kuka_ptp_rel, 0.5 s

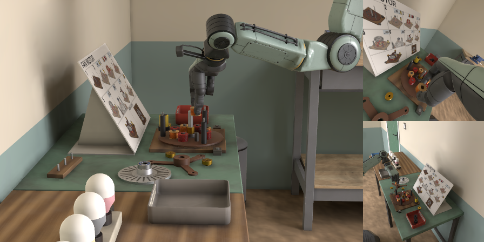R joints -20 9 99 -42 -106 90, 549 25 138, 10 -4 -99, 16 -98 6, 12, tips 19 36 148, 20 79 149, 8 54 75, -14 51 68. Torso joints 772. Base. Camera 529 1663 511, 4 -97 -25, -100 -4 -1

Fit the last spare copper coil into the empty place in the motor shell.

PTP_REL {A1 6.78, A2 0.60, A3 -5.16, A4 0.54, A5 1.06, A6 5.46}
GRIP(0.0)
